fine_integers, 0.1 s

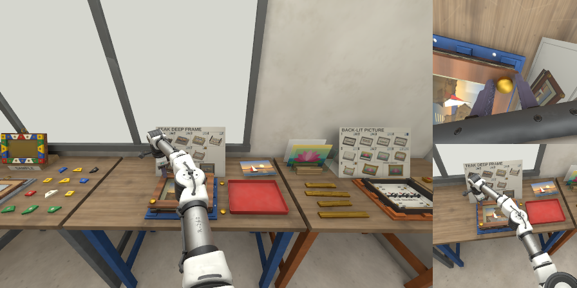R 888 292 70, 0 0 -100, 89 45 0, 35. Base. Camera 261 1 628, 86 1 -51, 1 -100 0
88756,29153,7048,16441,26758,-35,3512,0,0,0

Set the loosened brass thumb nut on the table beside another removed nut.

88859,28953,7148,22998,21396,-38,3472,8,-19,0
